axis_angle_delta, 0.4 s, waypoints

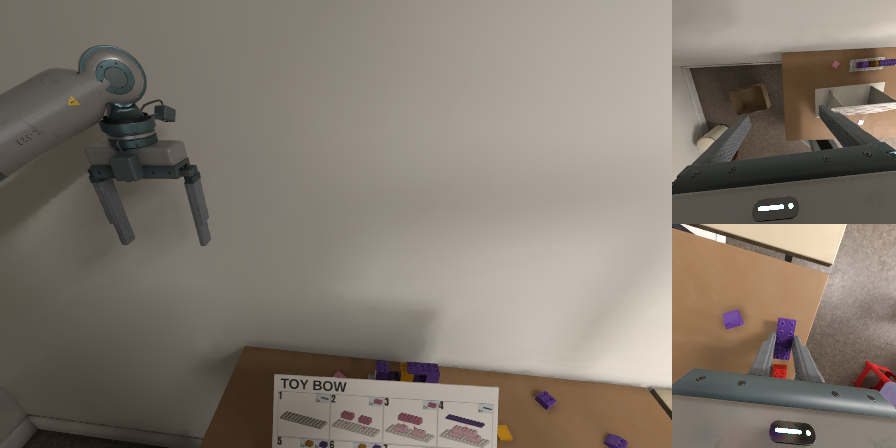R 155 -658 818, 0 0 -100, -100 0 0, 31. L 598 311 1279, 0 0 -100, 0 -100 0, 128. Base. Camera 144 0 1570, 87 2 -50, 2 -100 0

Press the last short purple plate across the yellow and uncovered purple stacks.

right position: 12.6 9.1 6.2; rotation: 0.68 -0.25 0.69 1.2; gripper: 2.1
left position: 0.0 0.0 0.0; rotation: -0.87 0.49 -0.07 0.1
base: 0.0 0.0 0.0
